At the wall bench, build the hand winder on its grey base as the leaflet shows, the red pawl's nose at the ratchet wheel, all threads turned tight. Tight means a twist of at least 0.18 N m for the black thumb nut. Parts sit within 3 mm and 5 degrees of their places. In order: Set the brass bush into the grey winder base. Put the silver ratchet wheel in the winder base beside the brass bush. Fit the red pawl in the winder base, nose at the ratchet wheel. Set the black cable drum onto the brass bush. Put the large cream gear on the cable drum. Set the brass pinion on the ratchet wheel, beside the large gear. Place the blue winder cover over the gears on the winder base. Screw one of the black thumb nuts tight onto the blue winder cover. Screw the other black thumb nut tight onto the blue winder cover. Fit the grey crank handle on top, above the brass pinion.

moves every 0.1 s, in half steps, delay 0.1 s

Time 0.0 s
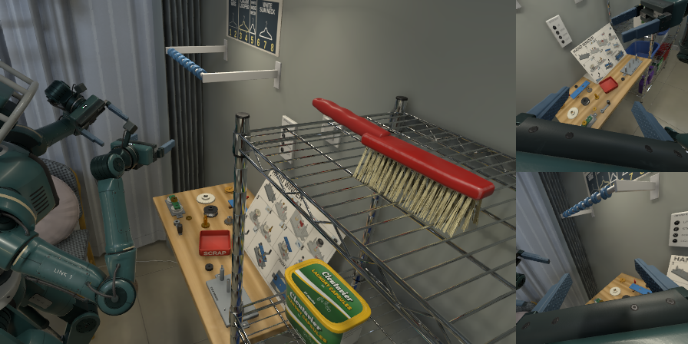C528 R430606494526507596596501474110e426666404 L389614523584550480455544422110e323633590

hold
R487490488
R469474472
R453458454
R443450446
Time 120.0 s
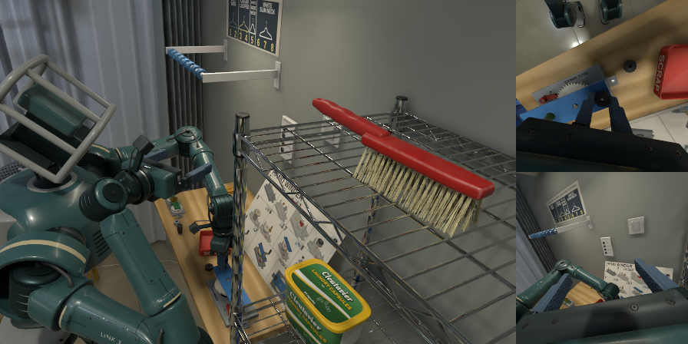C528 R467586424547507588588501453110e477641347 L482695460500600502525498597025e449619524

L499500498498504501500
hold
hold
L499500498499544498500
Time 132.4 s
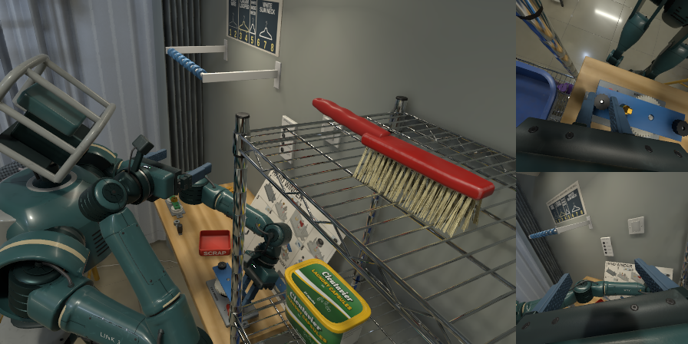C528 R467586424547507588588501453110e477641348 L497694425458588479451498587025e459638480

hold
L504506505499500498511
hold
hold
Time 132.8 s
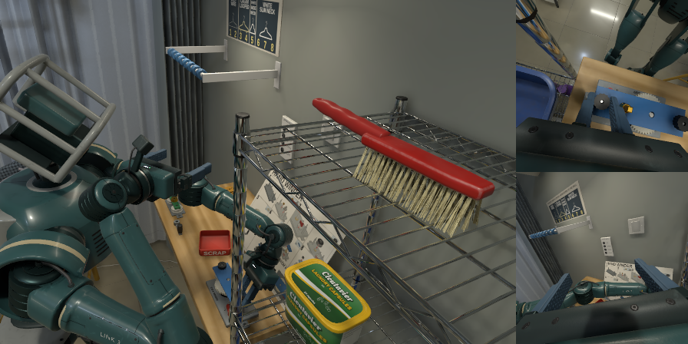C528 R467586424547507588588501453110e477641347 L498694426458588479452498588030e459638480

hold
L500498500501498497500
L502498499504486494500
L502498499507466491500
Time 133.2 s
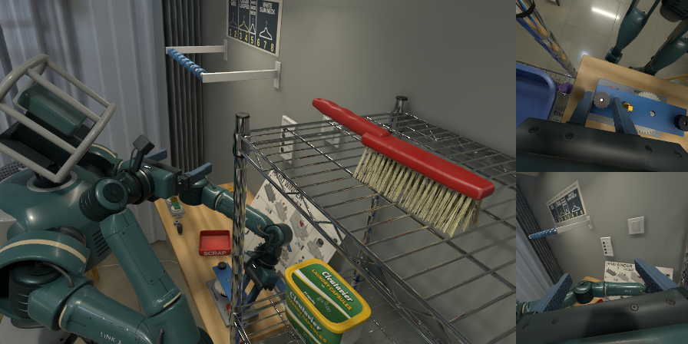C528 R467586424547507588588501453110e477641347 L498694426461590478448498585036e459637483

L502498499512444487500
L504500498517424484500
L504500498522414485500e496460554
L501500497525414488500
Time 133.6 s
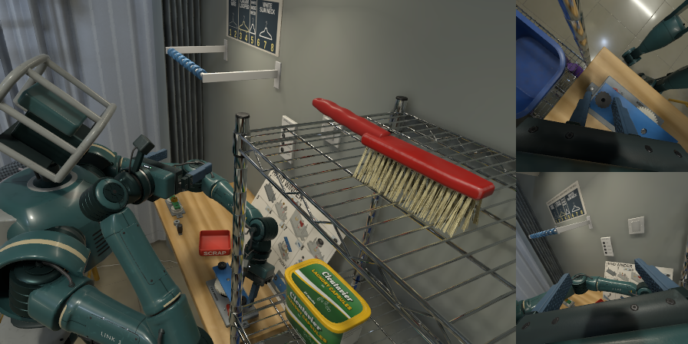C528 R467586425547507588588501453110e477641347 L499695426486596476412499548036e459632497

L499502498527412493500
L500504500527412498500
L501504502529412503500
L498502501529412508500
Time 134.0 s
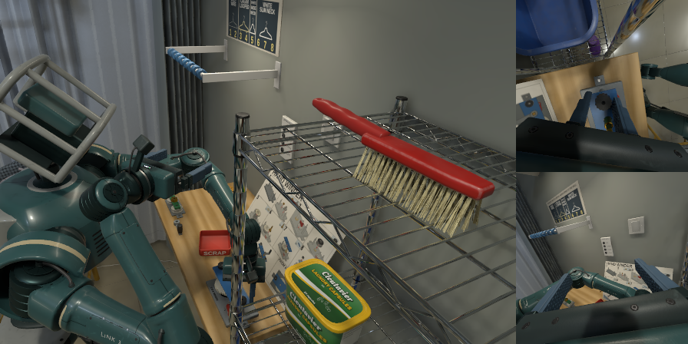C528 R467586425547507588588501453110e477641347 L499695426501600490400500492036e459625495

L498500501518404508500
L500500500506394504500
L501500502501388502500
L500500500500388500500
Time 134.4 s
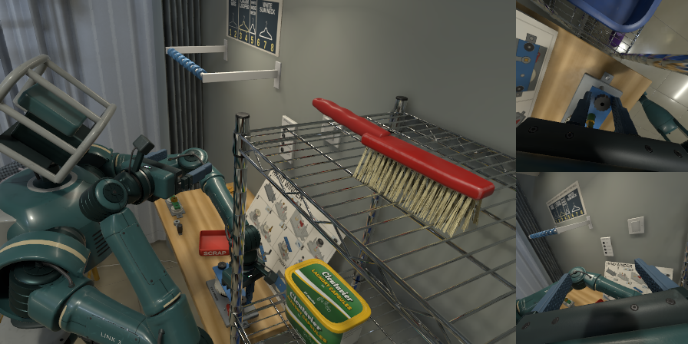C528 R467586425547507588588501453110e477641348 L499695426500600502432502426036e459622487

L499500498500390500500e499482492
L499500498501390502500
L500500500501390502500
L500500500500390500500
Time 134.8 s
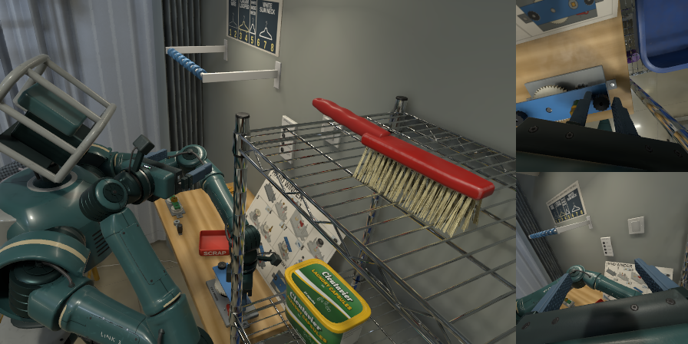C528 R467586424547507588588501453110e477641347 L499695426500600502519502402036e459618485

L500500500500388500500
L499500498500388500500
L501500497501390502500
L500500500499392503500
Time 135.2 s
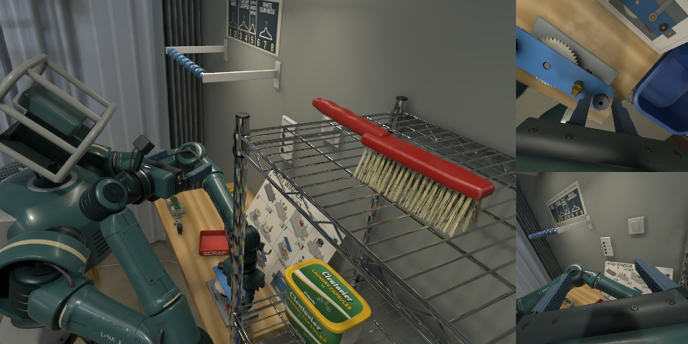C528 R467586424547507588588501453110e477641347 L499696426500600502585501448036e459615484

L500498500498426501500
L500500500500470500500
L500500500
hold
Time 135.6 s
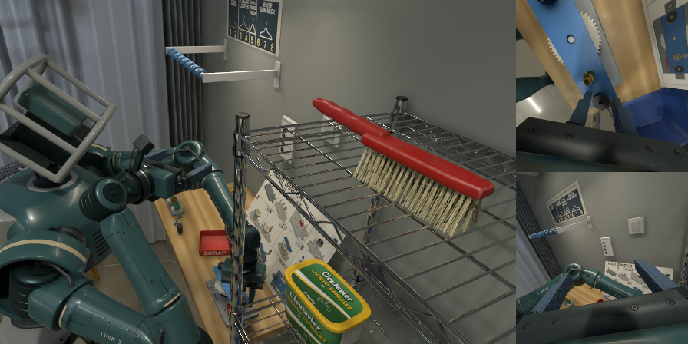C528 R467586424547507588588501453110e477641347 L499695426500600502598500480036e458614483

L500500500500498500500
L500500500500476500500
L500500500500446500500
L499500498500430500500
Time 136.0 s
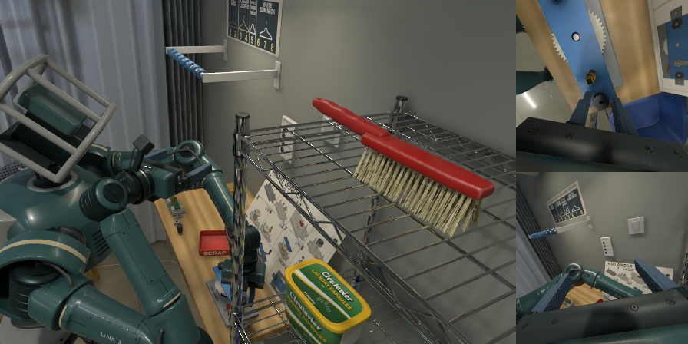C528 R467586424547507588588501453110e477641347 L499695426500600502600500493036e458614483

L500500500500428500500
L500500500500452500500
hold
hold
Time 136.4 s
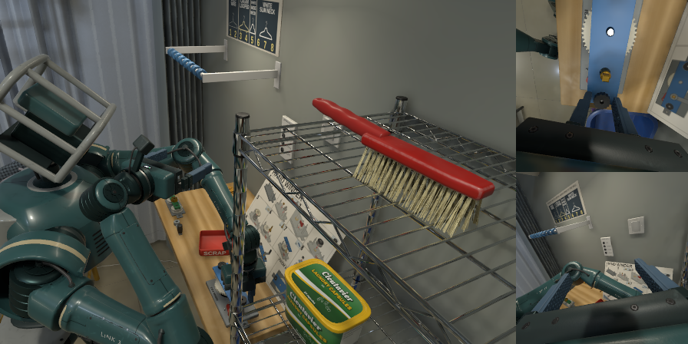C528 R467586424547507588588501453110e477641347 L499696426501600502594499534036e458612482

L500498500500500500464
hold
L500500500
hold
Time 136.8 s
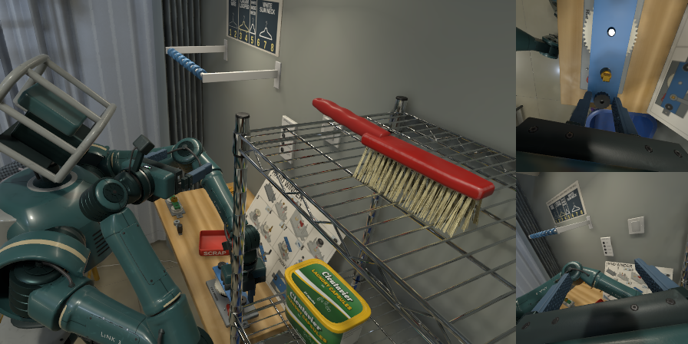C528 R467586424547507588588501453110e477641347 L499695426501600502594499534033e458612482

hold
hold
L502500499500502500500
L502500499500536500500
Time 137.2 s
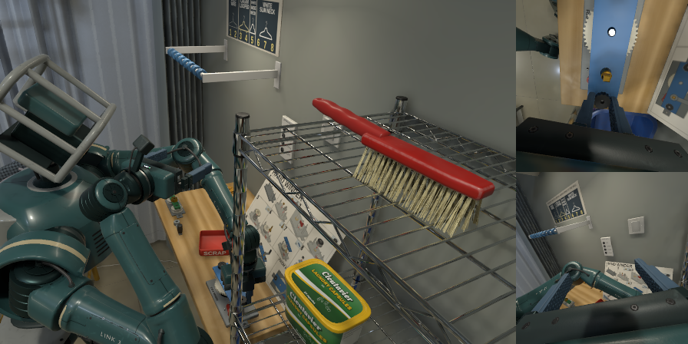C528 R467586424547507588588501453110e477641347 L499695426500600502594499534025e458612482

L500500500500582500500
L503500501500606500500
L503500501500612500500
L503500503499612498500
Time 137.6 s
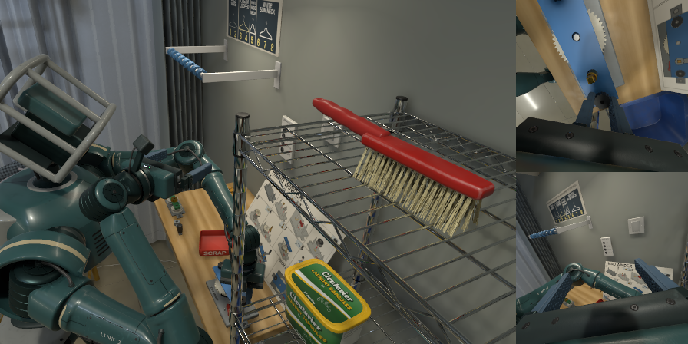C528 R467586425547507588588501453110e477641347 L498695426500600502594501465025e458615484

L505500502499612498500e502510506
L505500502499612498500
L507500501499612498500
L507500501499612498500
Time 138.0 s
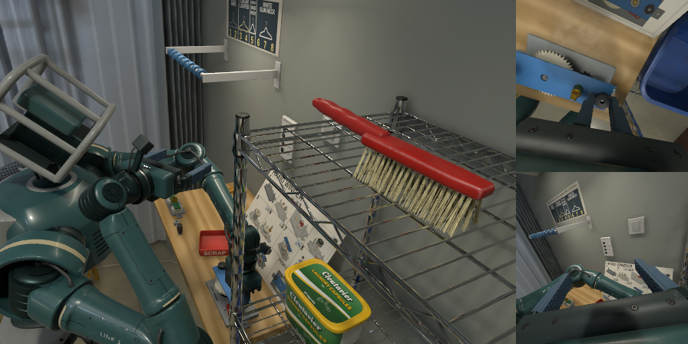C528 R467586425547507588588501453110e477641347 L498695426499600502536503407025e459618485

L507500501498612496500
L506500500498612496500
L508500499497612497500
L508500499497612497500
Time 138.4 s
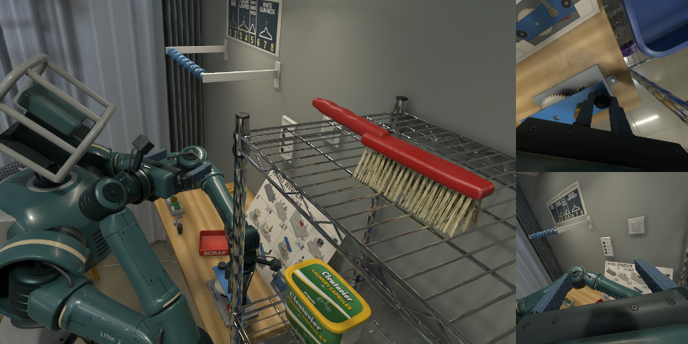C528 R467586425547507588588501453110e477641347 L498695426499600503465503406025e459620486

L507500497497612497500
L507500497497612499500
L506500498497612499500
L505500496497612499500
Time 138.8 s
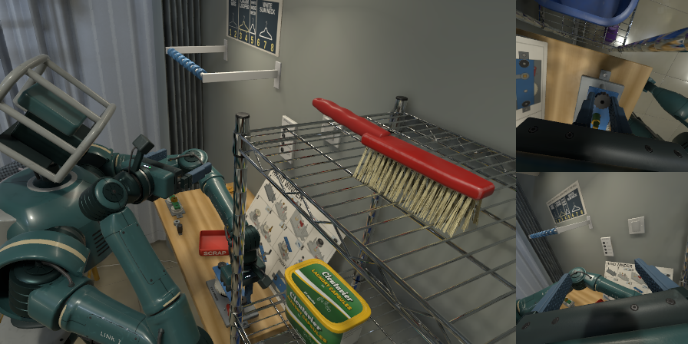C528 R467586425547507588588501453110e477641348 L498695427500600503404501473025e460623488

L505502496497612499500e500502500
L503502497496612500500
L503502497497612499500
L501502497497612499500
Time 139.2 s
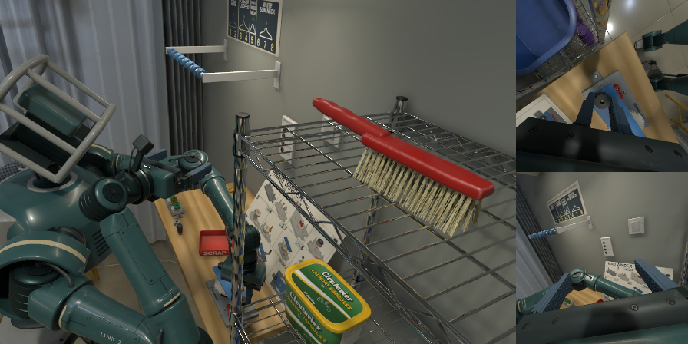C528 R467586424547507588588501453110e477641348 L499695427500600503410499544025e460624488

L501502497498612501500
L499502498498614501500
L499502498497612499500
L499500498498612501500
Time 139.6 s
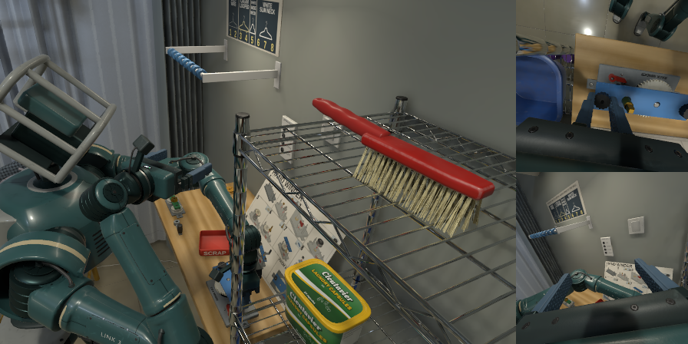C528 R467586424547507588588501453110e477641347 L499695426500600502474498596025e460626488

L498500501498612501500
L498500501497612499500
L499500503499608498500
L499500503500572500500
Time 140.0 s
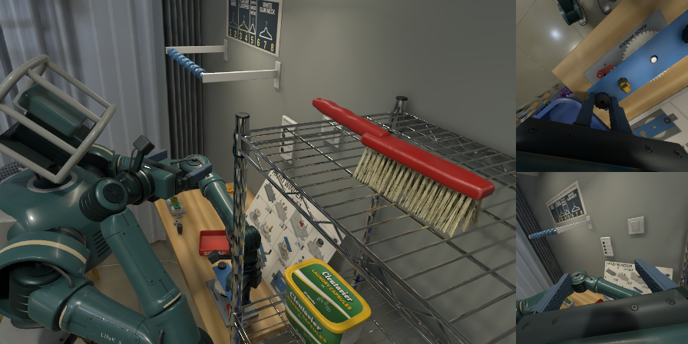C528 R467586424547507588588501453110e477641347 L499695426500600502554498584025e460627489

L500500504500530500500
hold
hold
L500500504501498502511
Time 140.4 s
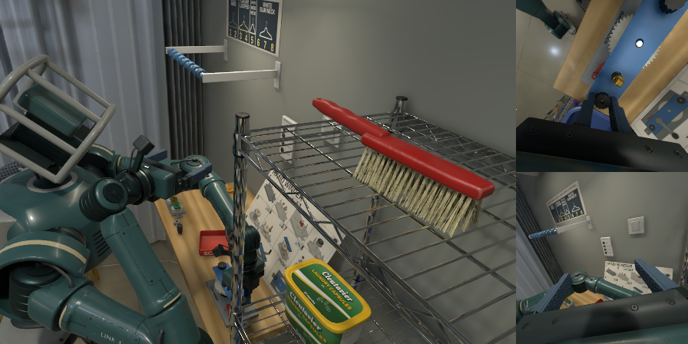C528 R467586424547507588588501453110e477641348 L499695426501600502572498569025e460628489

hold
hold
hold
L500500500500482500500
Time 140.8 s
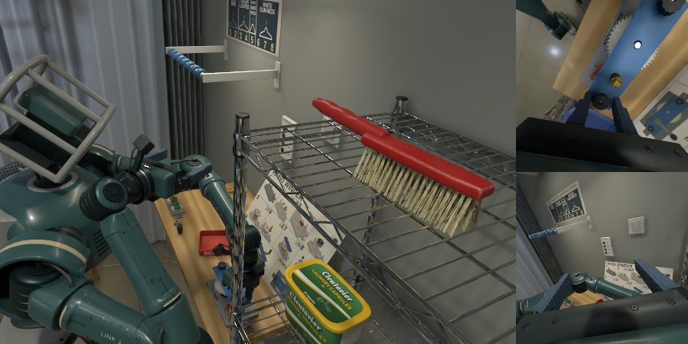C528 R467586425547507588588501453110e477641348 L499695426500600502572498570036e460628489

L500500500500440500500
L500500500500406500500e501492497
L500500500500392500500
L499500498500390500500
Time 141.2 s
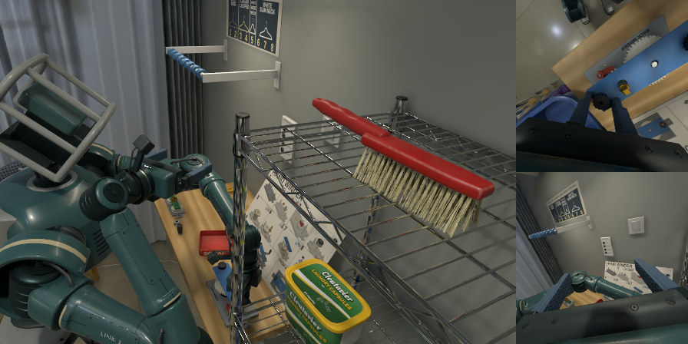C528 R467586425547507588588501453110e477641347 L499695426500600502519498598036e460627489

L500502500501390502500
L500500500501390502500
L500500500500388500500
L499500498500390500500e497484499
